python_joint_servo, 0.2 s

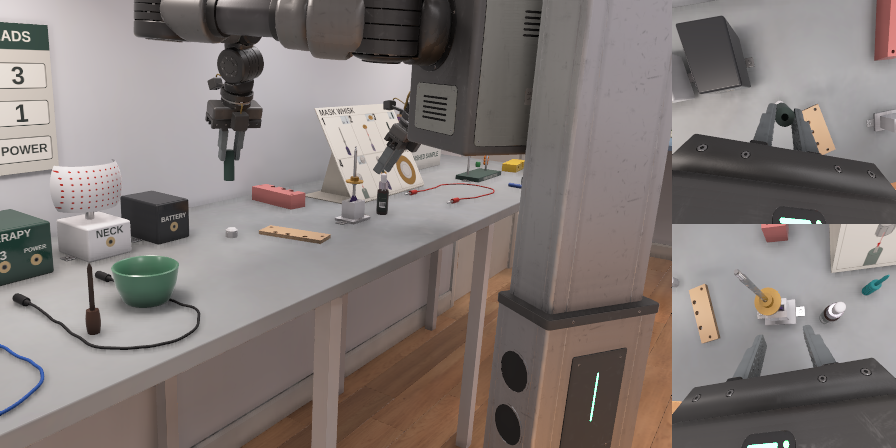R joints 91 17 -106 96 -48 -16 125, 592 -18 143, 34 36 -87, 65 -76 -6, 52. L joints 94 53 -95 105 -79 -15 149, 568 382 190, 32 5 -95, 14 -99 -1, 23. Torso joints 811. Base. Camera -790 690 403, 89 -38 -26, -38 -92 4
right.servo_j([1.591, 0.296, -1.848, 1.673, -0.841, -0.273, 2.183])
right.gripper.move(0.052)
left.servo_j([1.641, 0.919, -1.654, 1.829, -1.371, -0.255, 2.598])
left.gripper.move(0.023)
torso.move(0.811)
base.move(0.000, 0.000, 0.000)

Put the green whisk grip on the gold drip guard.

right.servo_j([1.426, 0.541, -1.883, 1.778, -0.432, -0.343, 1.733])
left.servo_j([1.864, 0.816, -1.829, 1.843, -1.315, -0.085, 2.582])
left.gripper.move(0.000)
torso.move(0.810)
base.move(0.000, 0.000, 0.001)
